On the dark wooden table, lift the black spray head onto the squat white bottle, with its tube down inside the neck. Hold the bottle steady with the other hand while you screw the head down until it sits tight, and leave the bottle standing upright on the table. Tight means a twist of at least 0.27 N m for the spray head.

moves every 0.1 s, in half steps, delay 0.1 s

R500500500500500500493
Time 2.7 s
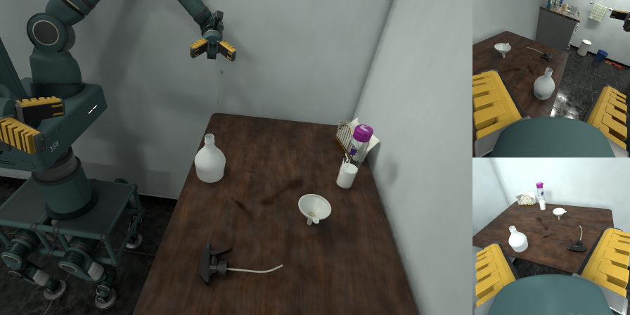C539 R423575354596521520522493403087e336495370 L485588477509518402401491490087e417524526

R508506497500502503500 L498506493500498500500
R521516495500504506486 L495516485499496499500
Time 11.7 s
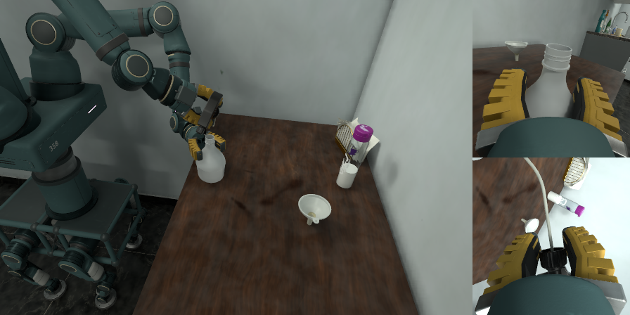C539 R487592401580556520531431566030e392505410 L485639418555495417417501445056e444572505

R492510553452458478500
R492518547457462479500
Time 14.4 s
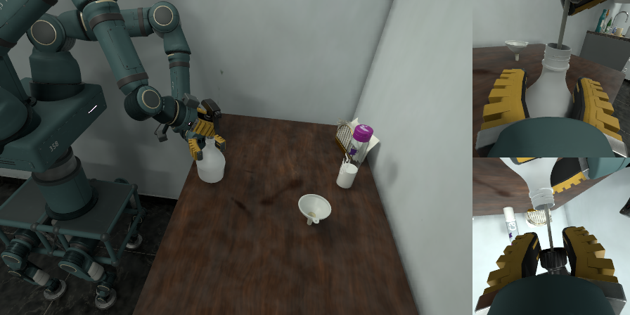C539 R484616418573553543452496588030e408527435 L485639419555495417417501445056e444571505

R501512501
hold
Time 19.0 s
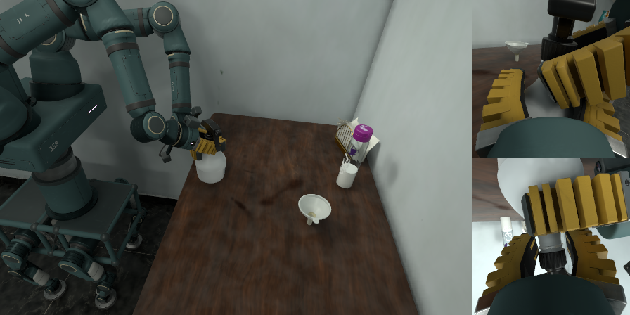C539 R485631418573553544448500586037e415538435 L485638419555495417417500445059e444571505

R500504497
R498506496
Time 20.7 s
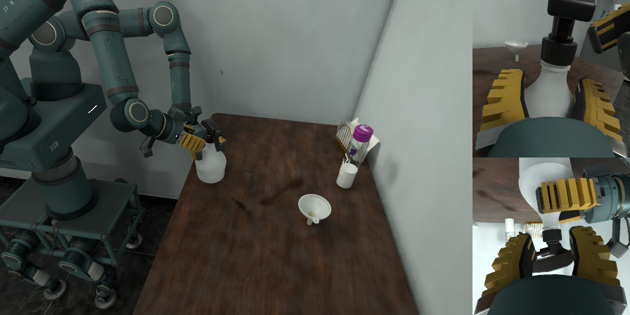C539 R473620411563567540442505582045e404524436 L485638419555495417417500445059e444572505

R514434505440446521500e457484544
R520440508440440518500e472502548
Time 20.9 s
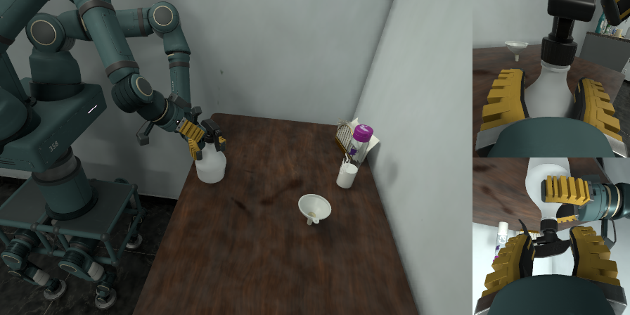C539 R473612411549580535428515568045e400521441 L485638419555495417417500445059e444572505

R525452512444436517500e491520543
R528468514451432518500e508530529
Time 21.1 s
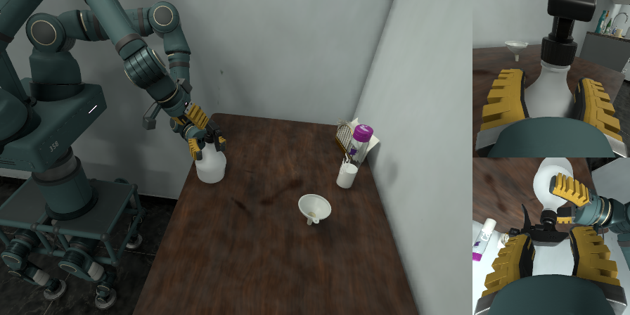C539 R475606412537589526413523544045e398523445 L485638419555495417417500445059e444572505

R529488516460428520500e523536516
R529502516466426520500e533540506
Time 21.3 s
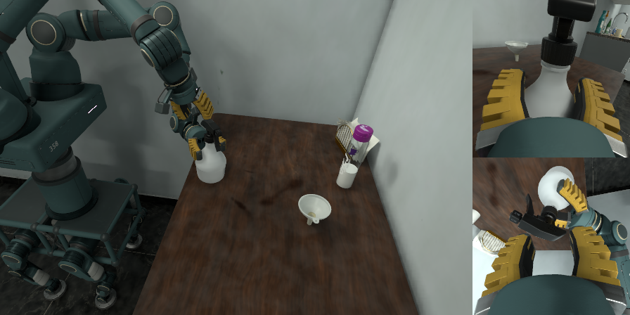C539 R478603414524595518404522516045e401527447 L485638419555495417417500445059e444571505

R530510517470424521500e533542500
R529512516473428521500e532542497
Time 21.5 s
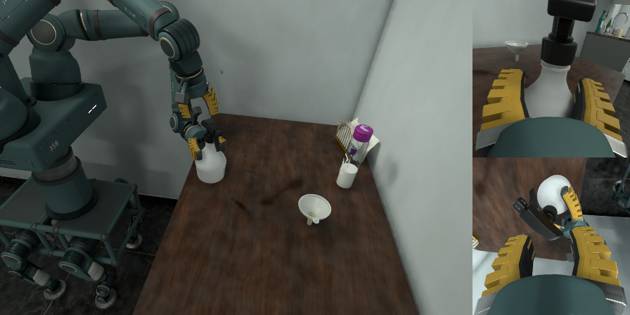C539 R481603416512599510402514485045e404532447 L485638419555495417417500445059e444571505

R523512510481444515500e525532496
R516512509489464509500e517520496
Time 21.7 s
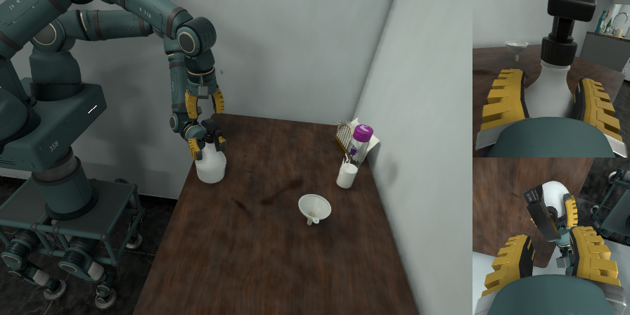C539 R484604418503600503409504460045e407536447 L485638419555495417417500445059e444571505

R509508505496482504500e508510497
R504504501e503502500
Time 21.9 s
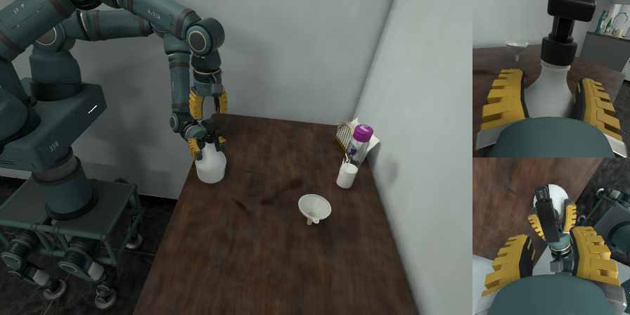C539 R485605419500600500414500449045e408537447 L485638419555495417417500445059e444571505

hold
R501502499500500500500
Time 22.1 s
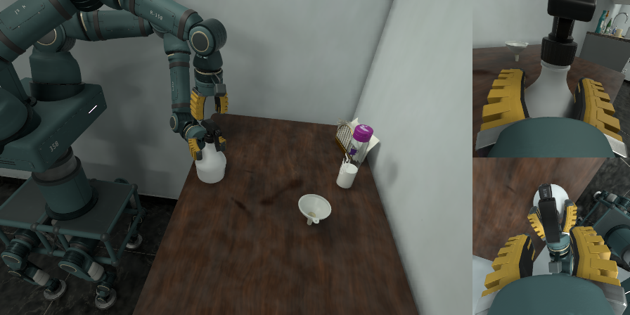C539 R485605419500600500414500449045e409537447 L485638419555495417417500445059e444571505

R503504500500500500494
R503508500
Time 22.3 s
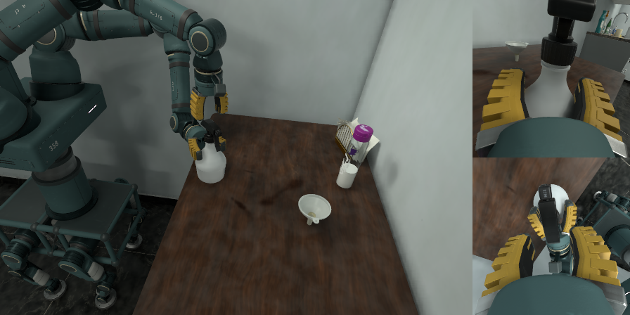C539 R485605419500600500414500448045e409537447 L485638419555495417417500445059e444571505

R503516500500502500490
R501528499
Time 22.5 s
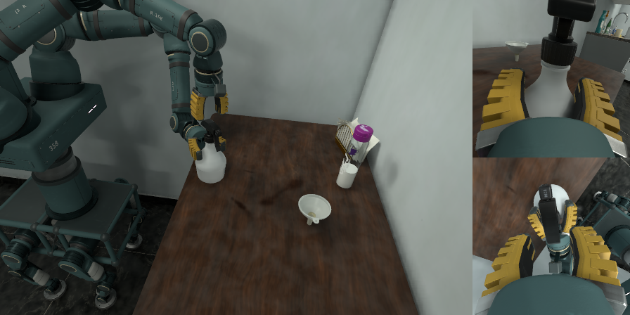C539 R485606419500600500414500449042e409537447 L485638419555495417417500445059e444571505

R501536499500502500494
R501536499
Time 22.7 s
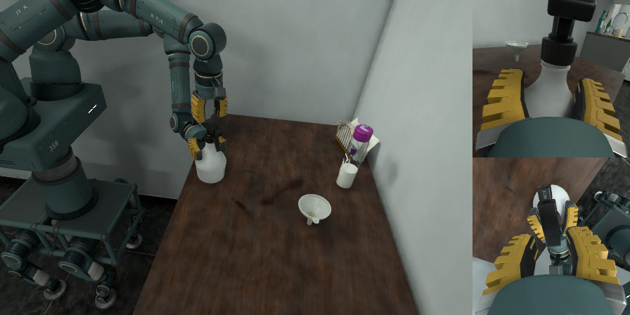C539 R485610419500600500414500449035e410539447 L485638419555495417417500445059e444571505

R501532501e506518505
R503524500
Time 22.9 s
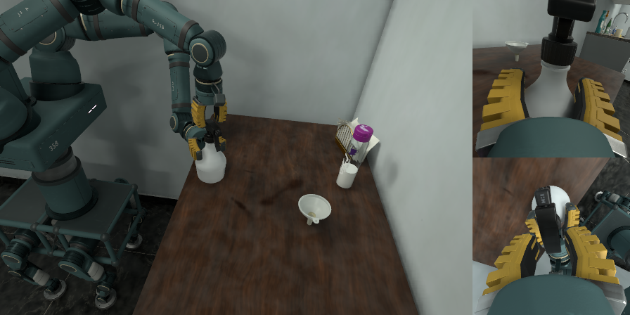C539 R485613419500600500414500450034e410540447 L485638418555495417417500445059e444571505

R503516500
hold
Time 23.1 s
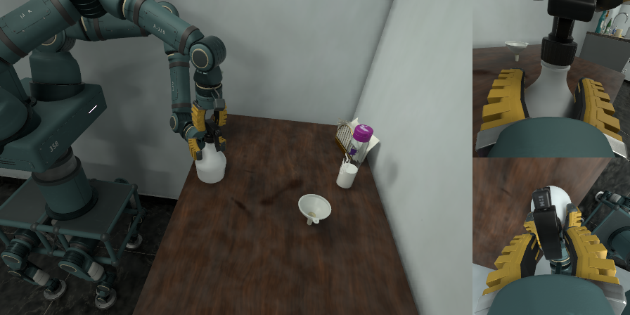C539 R485615418500600500414500450034e410541448 L485638419555495417417500445059e444571505

hold
R503502500500502500466
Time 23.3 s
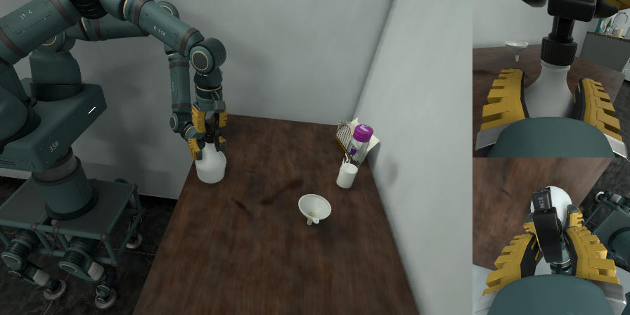C539 R485616419500600500414500450034e410541448 L485638418555495417417500445059e444571505

hold
hold
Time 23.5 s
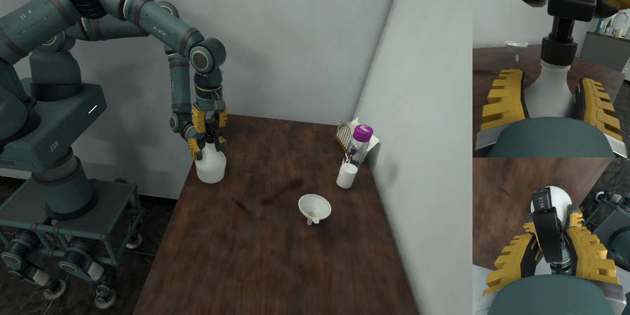C539 R485616419500600500413500450034e411542448 L485638418555495417417500445059e444571505

R501500499
hold
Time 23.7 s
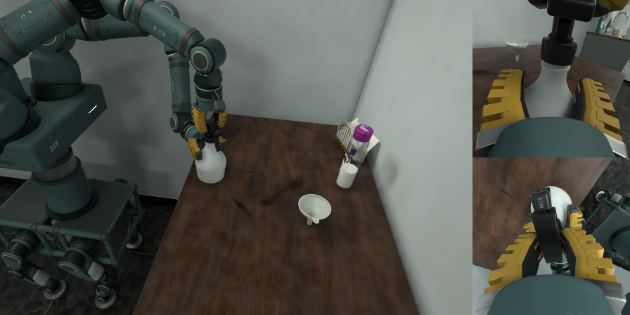C539 R485616419500600500413500451020e410541448 L485638418555495417417500445059e444572505

hold
R503504500501506501500
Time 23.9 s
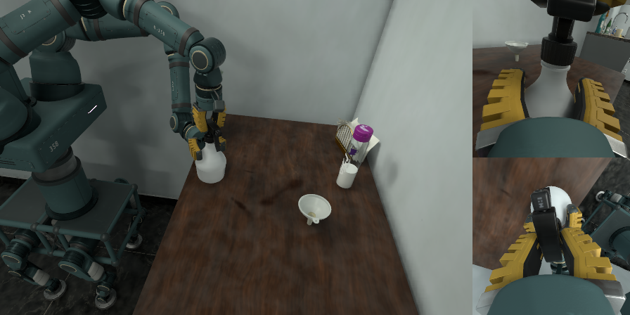C539 R485616419500600500413500451019e410541448 L485638419555495417417500445059e444572505

R503504500501542501500
R503504500500582500500e501522517
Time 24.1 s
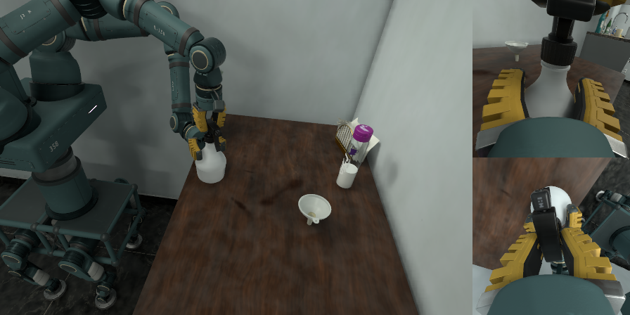C539 R485616419500600500410500456019e411542448 L485638418555495417417500445059e444571505

R503504500500600500500
R503504500500604500500e502526518
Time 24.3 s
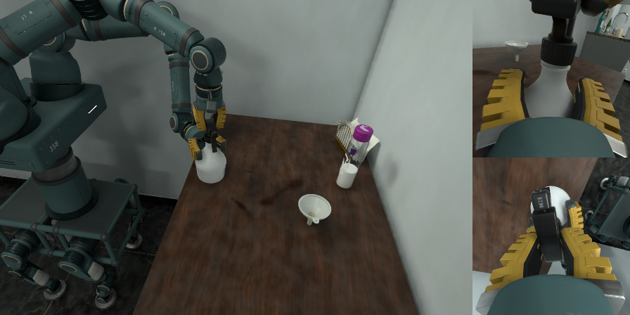C539 R485616419500600500401500488019e410544450 L485638419555495417417500445059e444572505

R503504500500608500500
R503504500500606500500e502526515
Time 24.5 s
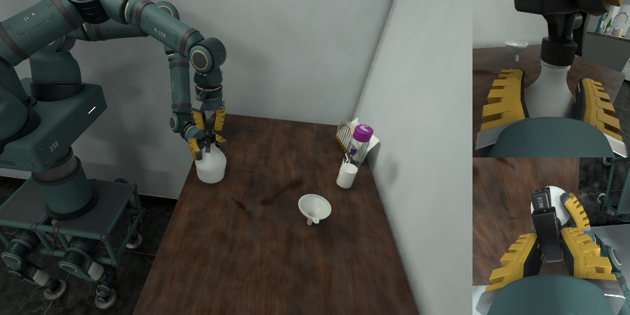C539 R485616419500600500404500528019e411547452 L485638418555495417417500445059e444571505

R503504500501602501500
R503504500501602501500e503526511
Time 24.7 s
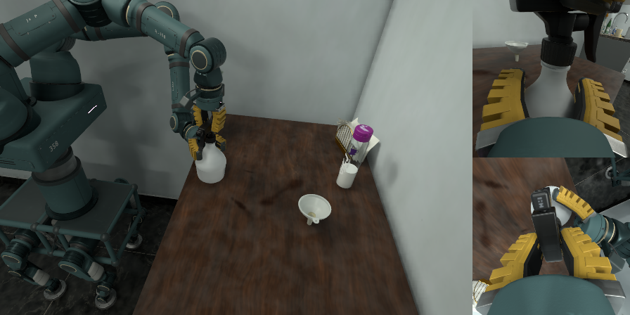C539 R485616419500600500422500562019e411549453 L485638418555495417417500445059e444572505

R503504500500604500500
R501504501500606500500e499522513
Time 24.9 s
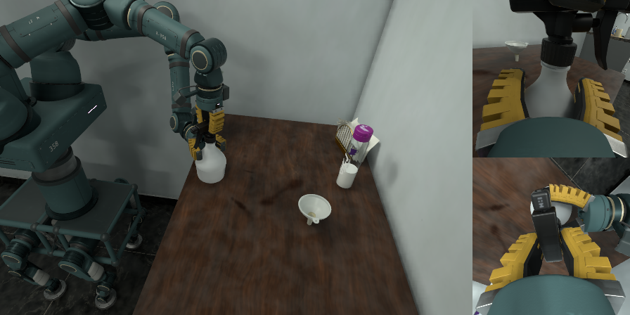C539 R485616419500600500451500587019e411552455 L485638418555495417417500445059e444571505

R501504501500604500500
R503504500500602500500e499522510
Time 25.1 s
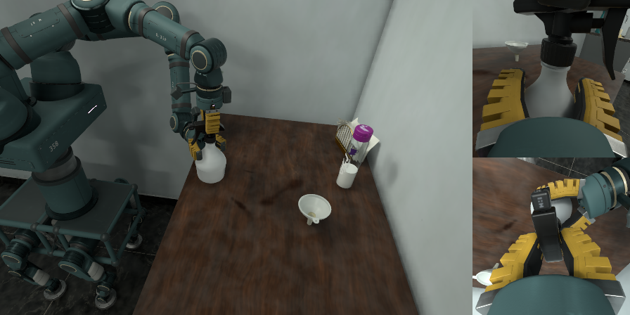C539 R485616419500600500489500599019e411554456 L485638419555495417417500445059e444571505

R503504500500604500500
R501504501500602500500e500518508
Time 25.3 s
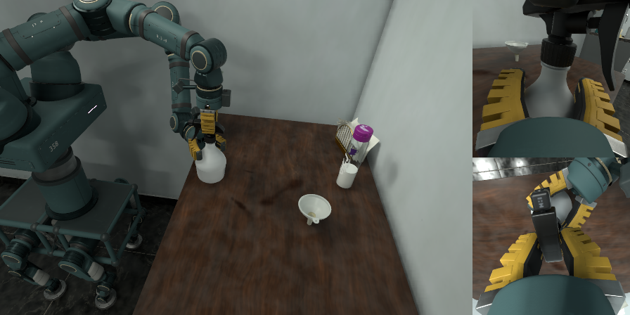C539 R485616418500600500527500596019e411556456 L485638419555495417417500445059e444572505

R501504501501606499500
R501504501500606500500e500520508
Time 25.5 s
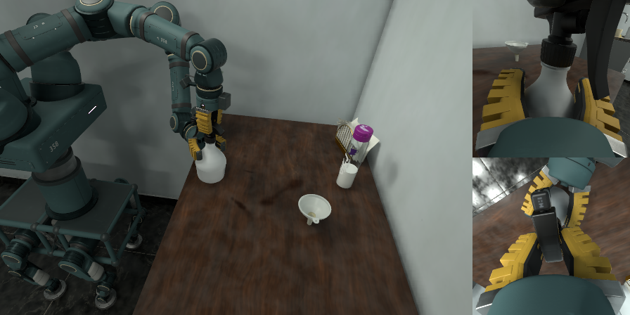C539 R485616418500600500562500578019e411558457 L485638419555495417417500445059e444571505

R503504500500602500500
R501504501500604500500e500518506
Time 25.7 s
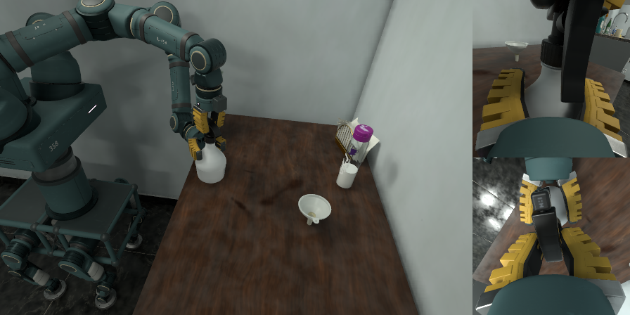C539 R485616418500600500587500549019e411560458 L485638419555495417417500445059e444571505

R501504501500604500500
R501504501500604500500e499518507
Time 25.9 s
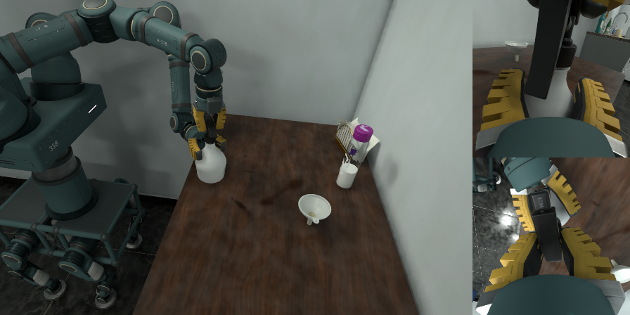C539 R485616418500600500599500512019e411561458 L485638419555495417417500445059e444572505

R503504500500604500500
R503504500500604500500e503516503
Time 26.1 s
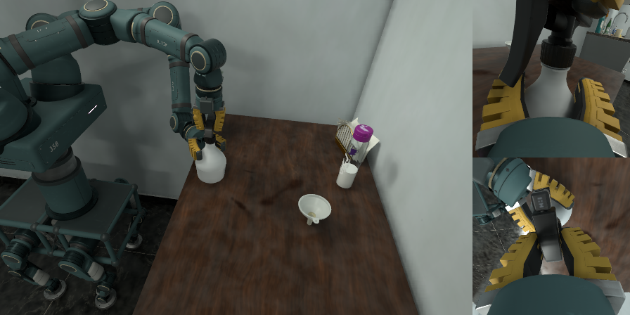C539 R485616418500600500596500472019e411563459 L485638419555495417417500445059e444571505

R503504500500602500500
R503504500500602500500e499514504
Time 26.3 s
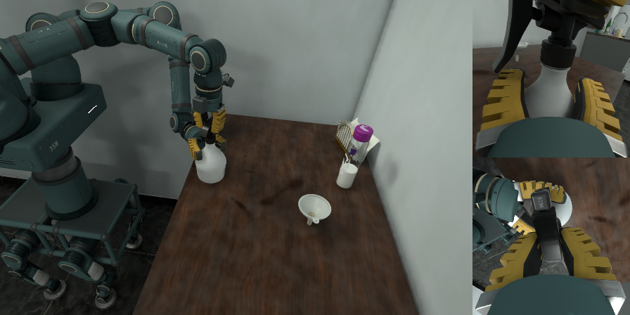C539 R485616418500600500579500438019e411564459 L485638419555495417417500445059e444571505

R503504500500606500500
R503504500500604500500e500512503
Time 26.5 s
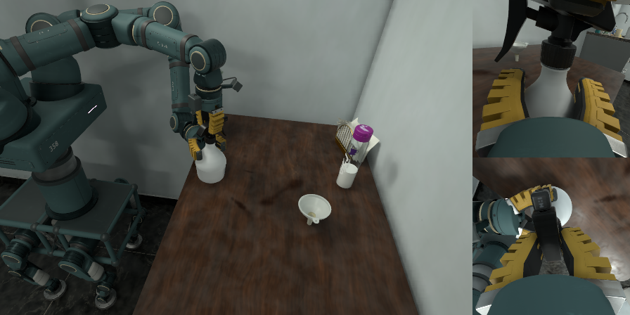C539 R485616418500600500550500413019e411565459 L485638419555495417417500445059e444571505

R503504500500604500500
R503504500500596500500e501512501
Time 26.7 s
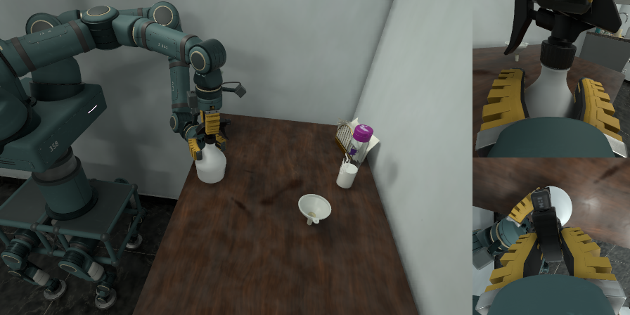C539 R485616419500600500513500401019e412566459 L485638418555495417417500445059e444571505

R503504500500562500500
R503504500500522500500
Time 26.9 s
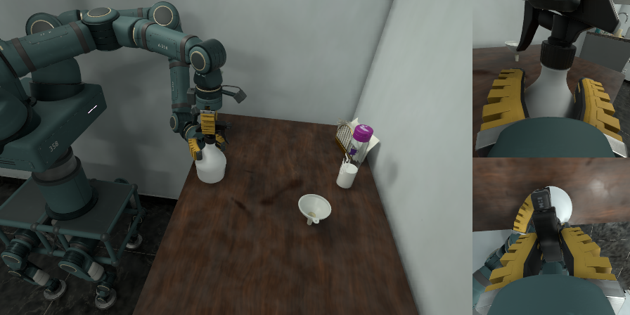C539 R485616419500600500480500402019e412567460 L485638418555495417417500445059e444572505

hold
hold
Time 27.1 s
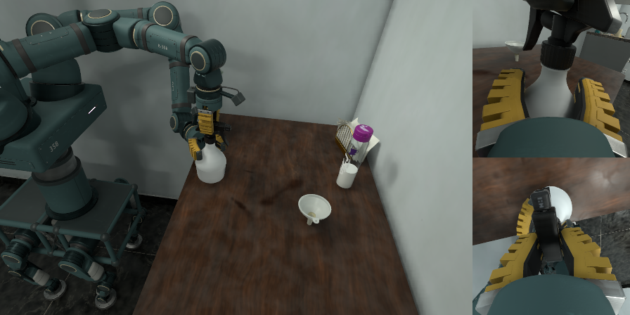C539 R485616419500600500475500403019e412567460 L485638419555495417417500445059e444572505

R503504500500500500520
hold
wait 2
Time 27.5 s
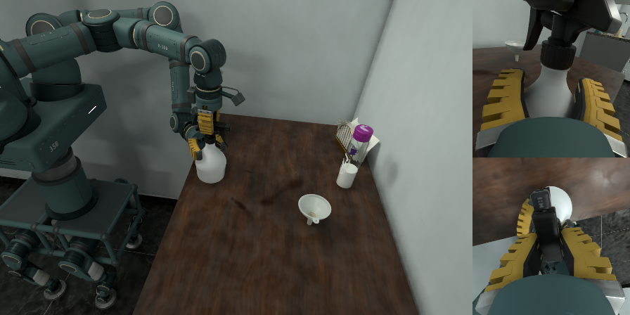C539 R485616419500600500475500403019e412568460 L485638419555495417417500445059e444572505

hold
hold
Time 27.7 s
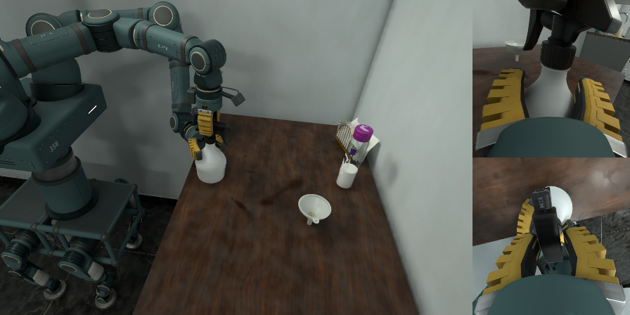C539 R485617419500600500475500403037e412568460 L485638418555495417417500445059e444571505

R501492499500498500500
R503478500500496500500
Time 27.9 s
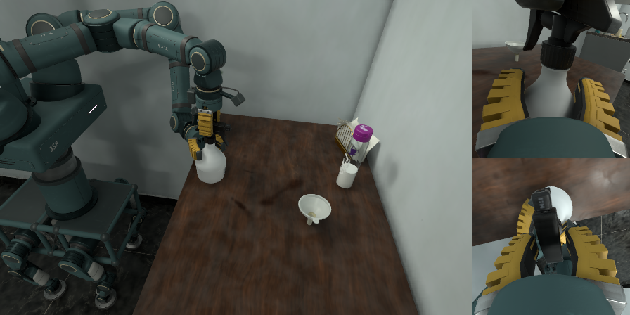C539 R485617419500600500475500403037e411567460 L485638418555495417417500445059e444571505

R503470500500478500500
R501470499500448500500e501482496
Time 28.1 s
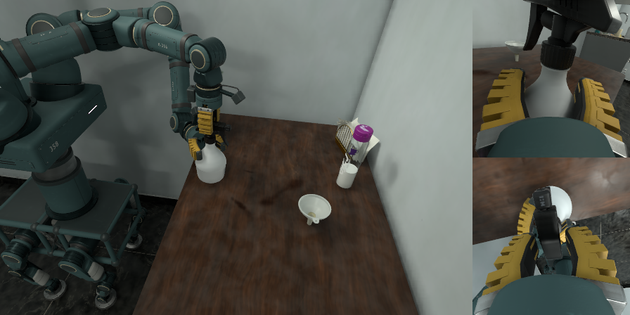C539 R485613419501600500479500402037e411565459 L485638418555495417417500445059e444571505

R501478499501420501500e497484497
R503490500501400501500e498484496
